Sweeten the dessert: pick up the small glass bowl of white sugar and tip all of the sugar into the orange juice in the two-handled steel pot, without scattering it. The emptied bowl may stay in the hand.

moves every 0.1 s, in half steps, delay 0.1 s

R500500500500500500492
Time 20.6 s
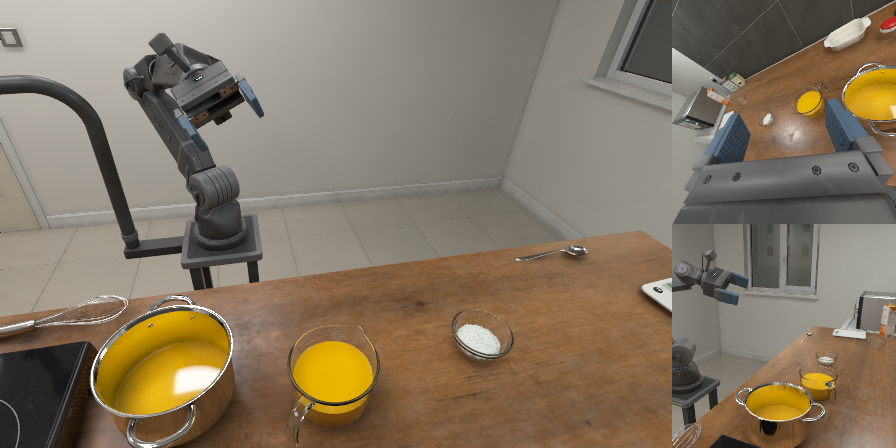C534 R461553392555529421419542459094

R509500495504500499500
R522500489510500499485
R548502478522498497500
R574506468532498494478
R595514461538500494500
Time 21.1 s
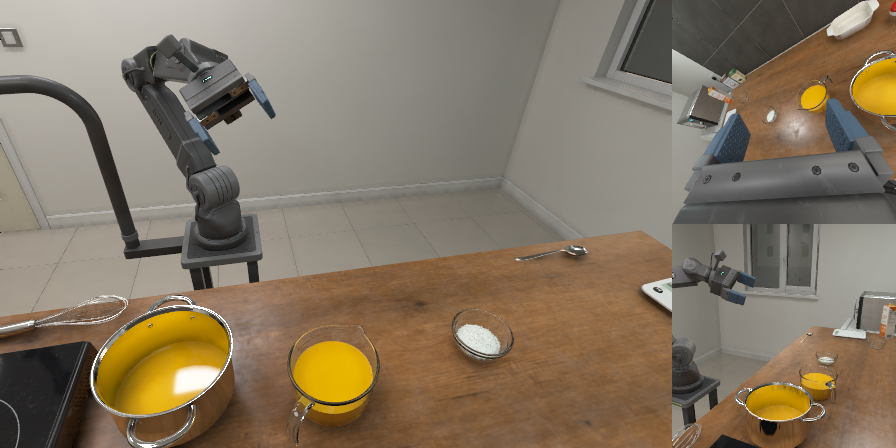C534 R470553387556539427420550465094

R605524460541502495470
R606532464541502495500
R605540468539504498478
R605546474537504498500
R604554477535504499489
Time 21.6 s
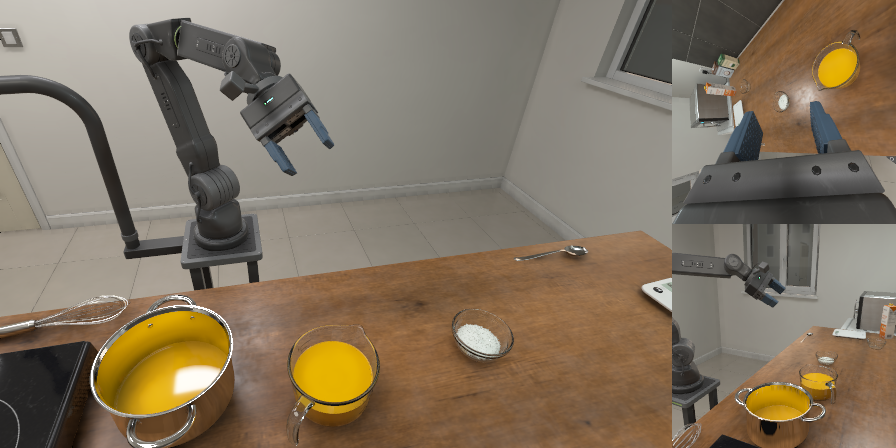C534 R498562378555561444421560488056

R599560483534506500500
R596566486532506502492
R594570491530506503500
R591574494528508503493
R585580498527508504500
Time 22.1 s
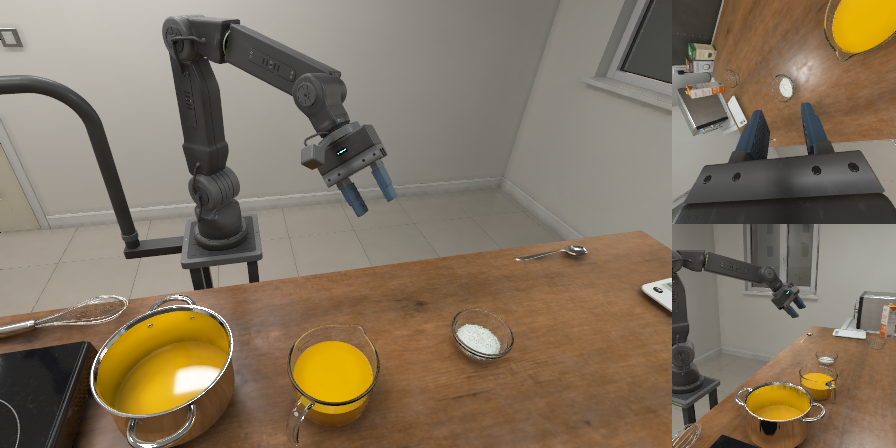C534 R524580374551577461420559511034

R582586501525508505500
R577588503523508505500
R573592506523508505500
R567596506521508506500
R563598507519508506500
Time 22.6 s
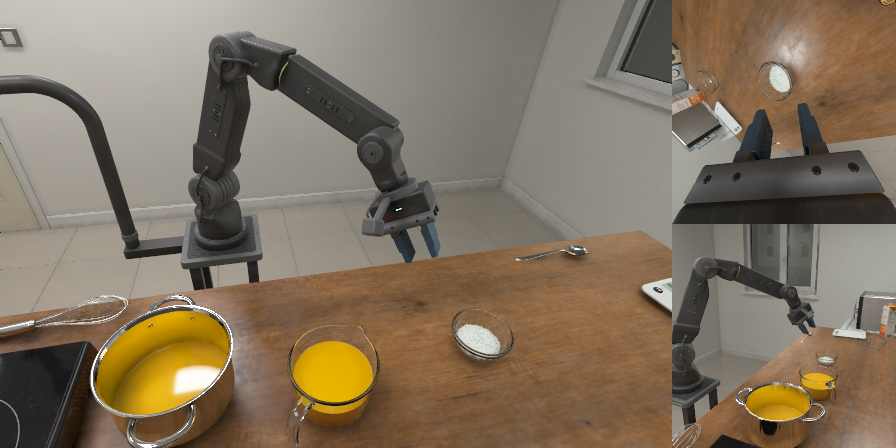C534 R545605375544586475418550529034

R554594506516506505500
R546588504512506505500
R532568502507504502500
R519544500
R508522498
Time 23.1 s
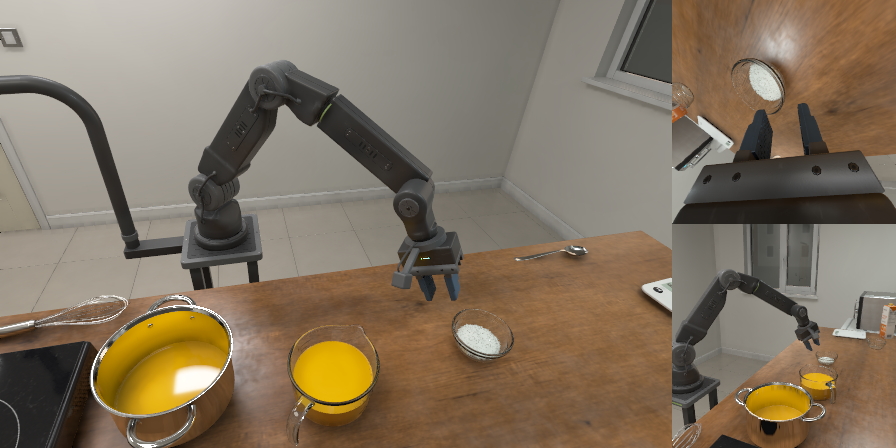C534 R555624376540590481418544537034

R504508499500500500500
hold
hold
R499500498
R505508496
R510518493
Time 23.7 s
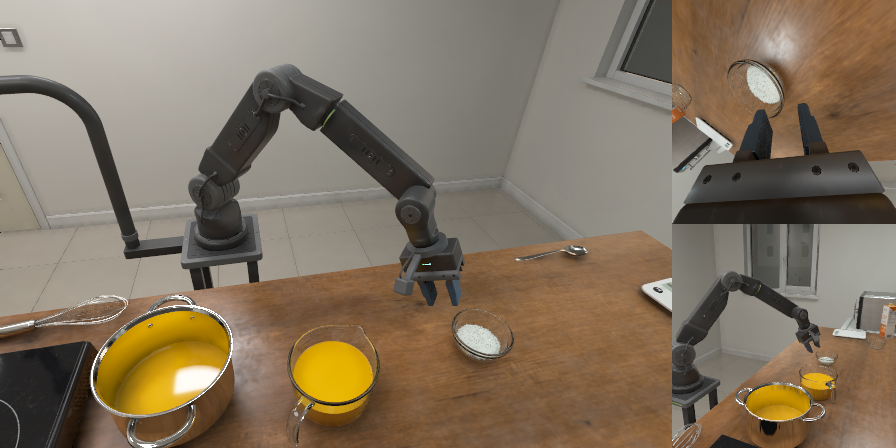C534 R556626376540590482418544538034

R518530490
R521540487
R524542488
R522542489
R518536492
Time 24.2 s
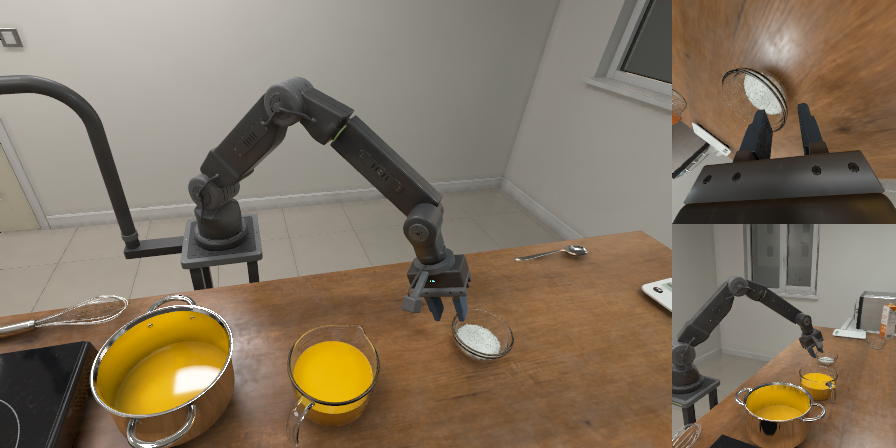C534 R561635373540590482418544538034

R513528494500500500466
R508518498
R506512498
hold
hold
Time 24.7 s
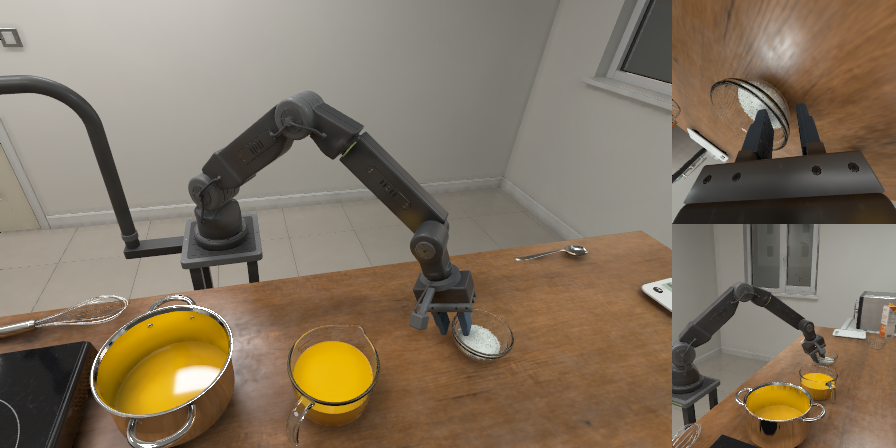C534 R564641372540590482418544538022

hold
hold
hold
hold
hold
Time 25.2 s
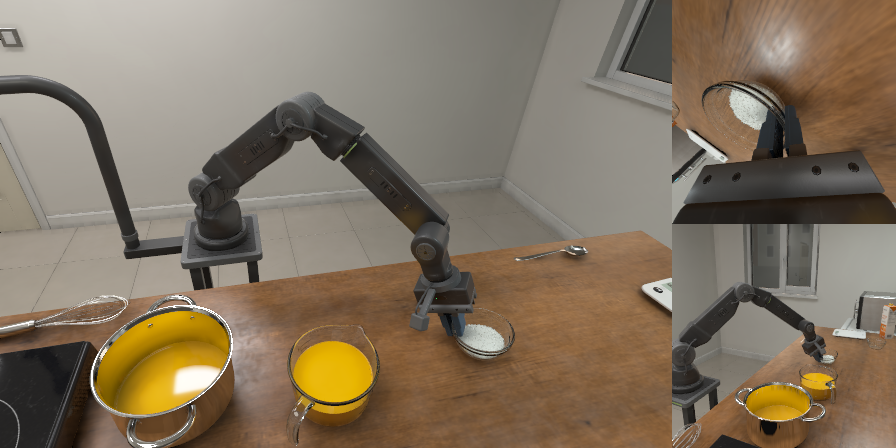C534 R564641372539590482418543538007

hold
hold
R500496500
hold
hold
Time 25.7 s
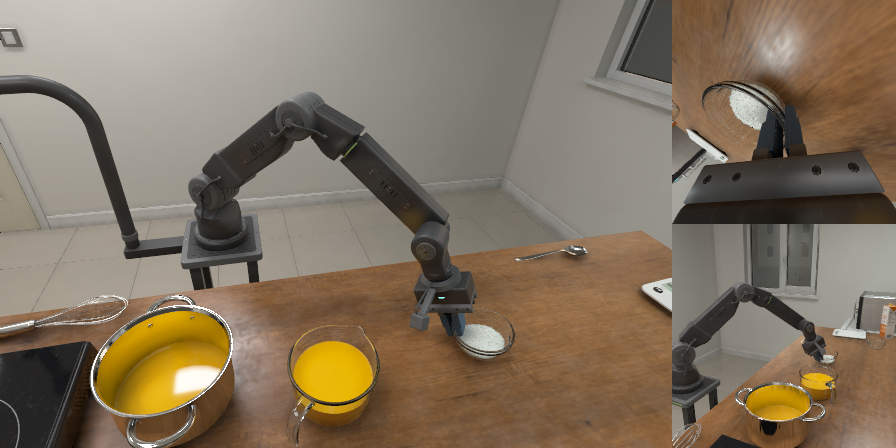C534 R564641372539590482418543538007

hold
R500486500
R497468499
R486440496499502498500
R471420495500504500500
R451414493500506500500
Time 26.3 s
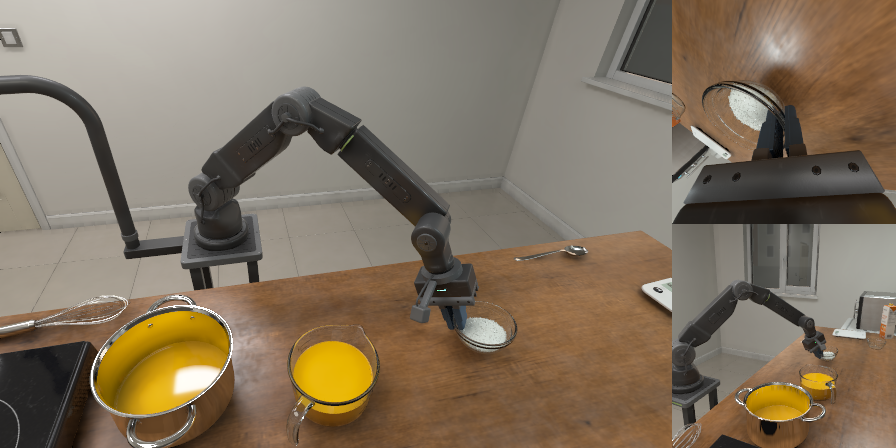C534 R563635371540590481418544538007

R432422491500508500500
R415436485499508498500
R407450484500508500500
R402462481500508500500
R400468482500508500500
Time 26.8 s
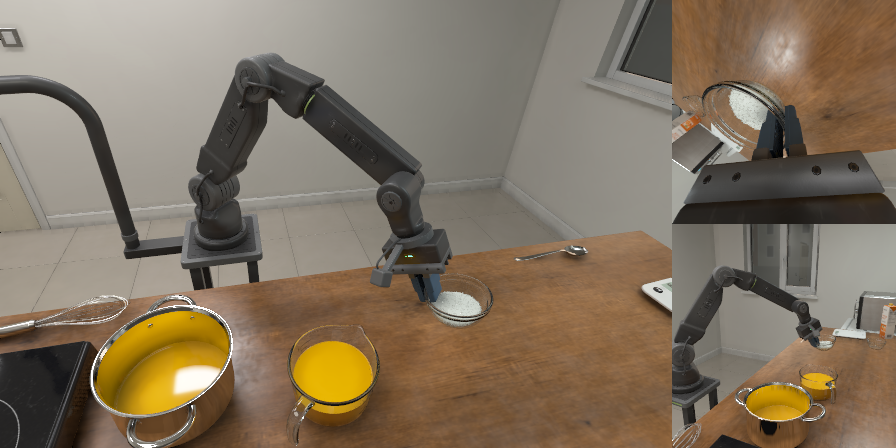C534 R544616368538590479421544543007

R398474483500508500500
R395480481500508500500
R393486480498506501500
R393488480498506501500
R395490479500506500500
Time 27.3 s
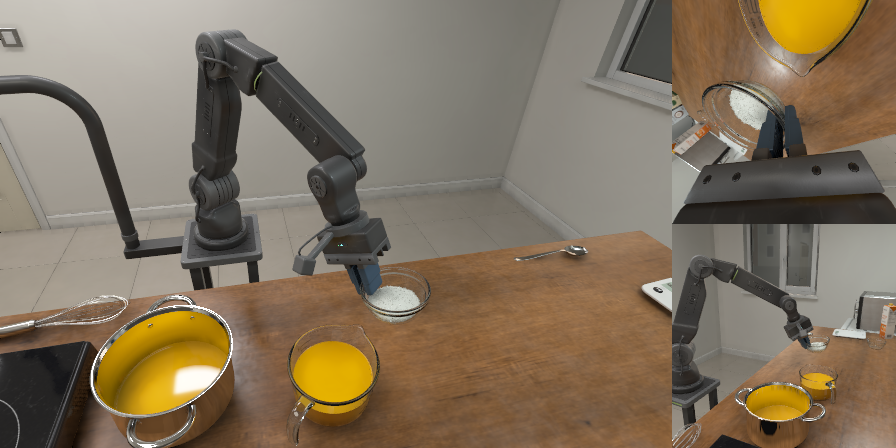C534 R513609363537590476425544549007

R395492479500506500500
R393494480500506500500
R393496480
R395496479500504500500
R395498479498506501500
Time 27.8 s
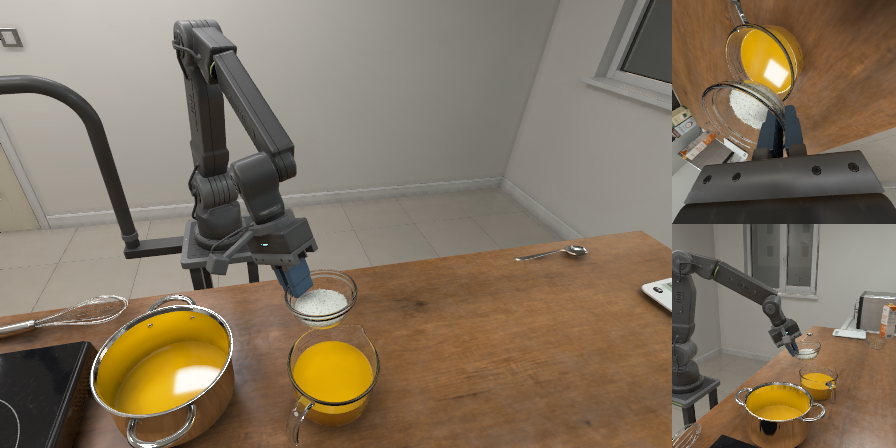C534 R485607358536590475427544553007

R393500480
R393502480500504500500
R393500480500504500500
R392500478501504502500
R394502478501504502500
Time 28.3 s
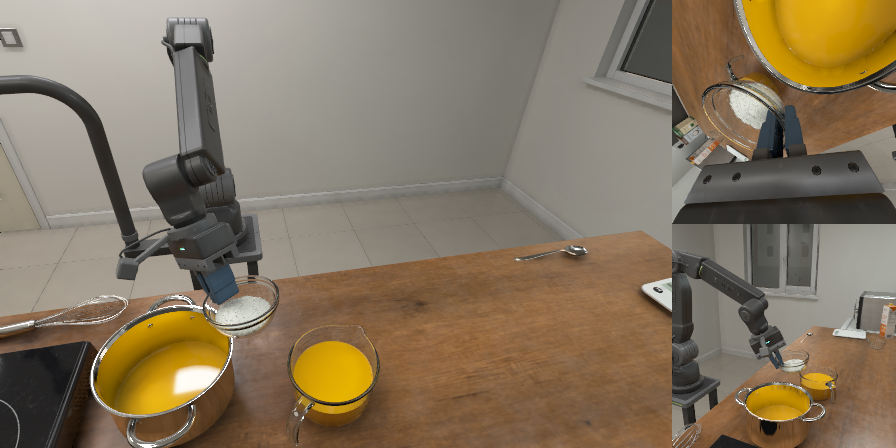C534 R459607353535590473429544555007

R396504479500504500500
R403504481
R417502483498502501500
R441502487
R464502493500502500500
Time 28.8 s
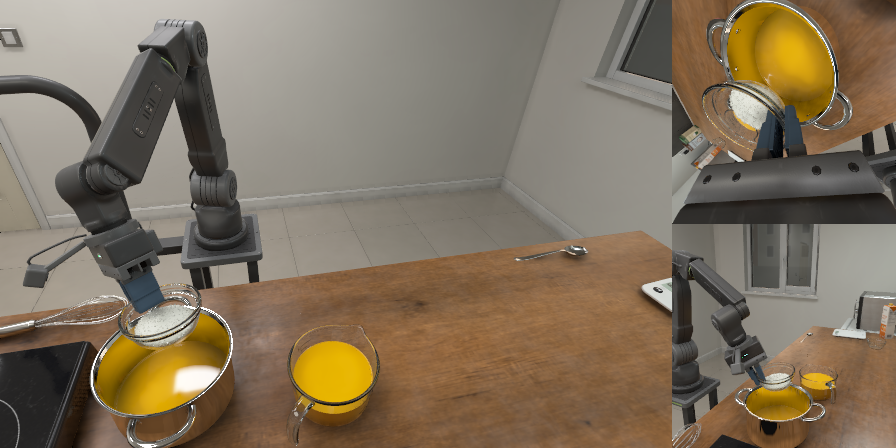C534 R432608348534590472431544557007

R484502497
hold
R500498500
hold
hold
R497496499502498506500
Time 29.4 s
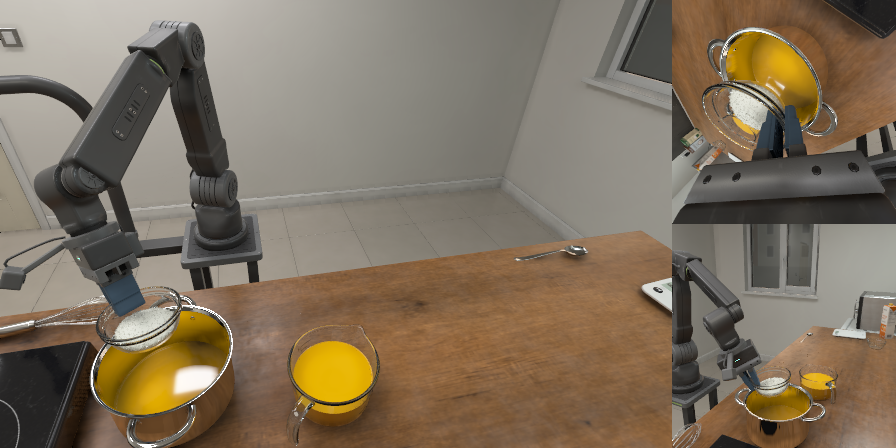C534 R428609348533590472431544558007

R496494499506496513500
R493490498511492526500
R491486497516488537500
R492482494519486544500
R491480492517486547500
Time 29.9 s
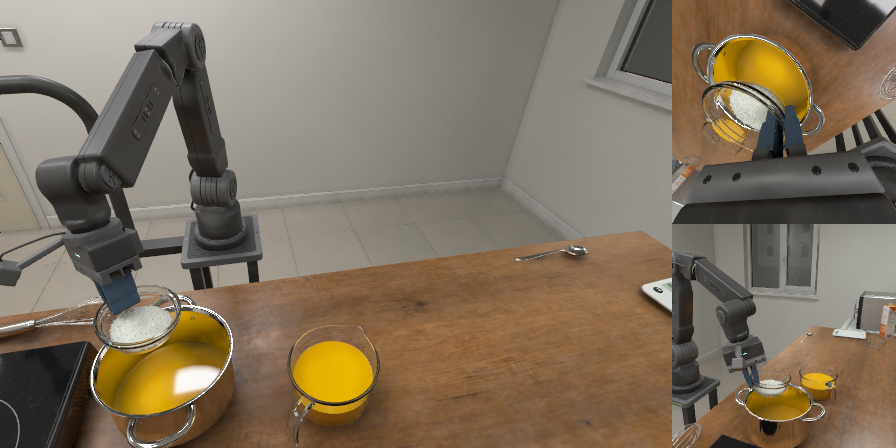C534 R426606347510598485418516555007

R493482492515486548500
R495482491515486548500
R498482492513486548500
R499482490512484549500
R501484489512484549500
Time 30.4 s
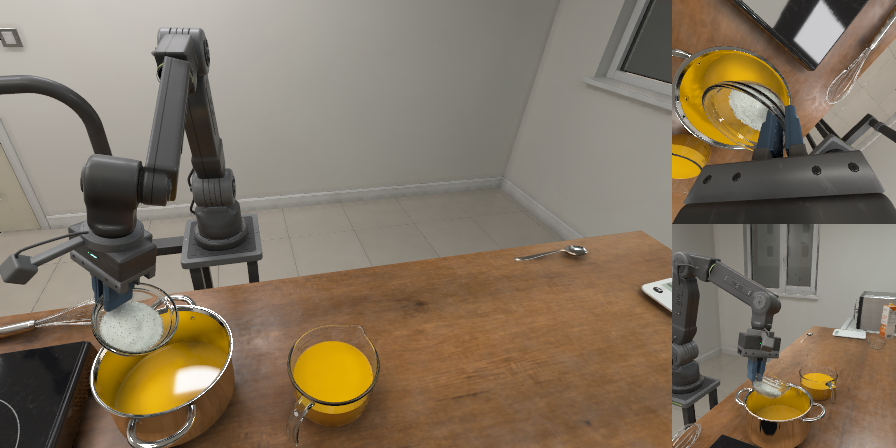C534 R425601345466594497414471543007

R503484491510486549500
R506484492507488548500
R506486492507488546500
R508488491505488542500
R510490493503488537500
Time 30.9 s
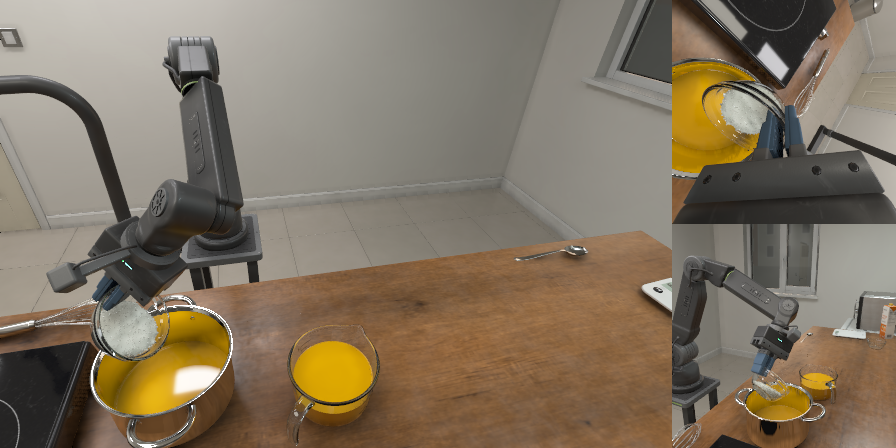C534 R427597342430571497431434530007

R513490494500488534500
R513492494500490532500
R513492496502490531500
R516492497501490529500
R518492496499490530500
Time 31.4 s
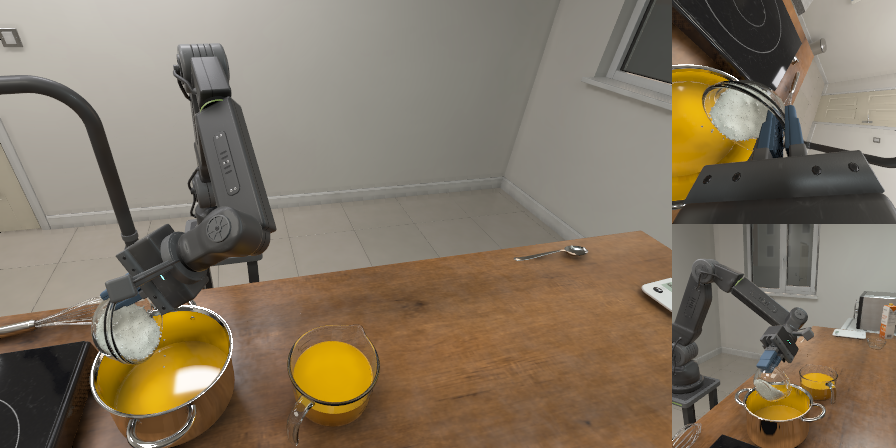C534 R430595341414550490449417524007

R518492496499490530500
R518494498497490530500
R519494500497490530500
R521494500497490530500
R521496500497490530500
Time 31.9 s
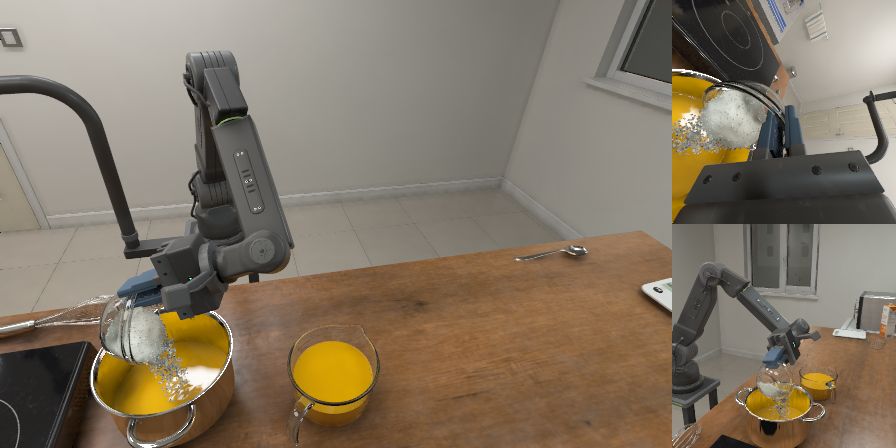C534 R436594340404521480474406522007

R520496502495492529500
R520496502495492529500
R520496502495490529500
R520496502495490529500
R518498505495490529500
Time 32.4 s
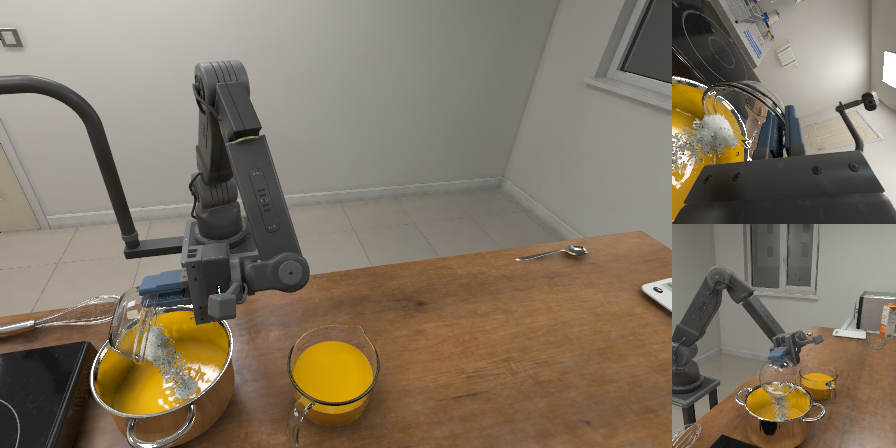C534 R441593341404494471498403525007

R516498505494492527500
R511500503496494520500
R507500502496496514500
hold
hold
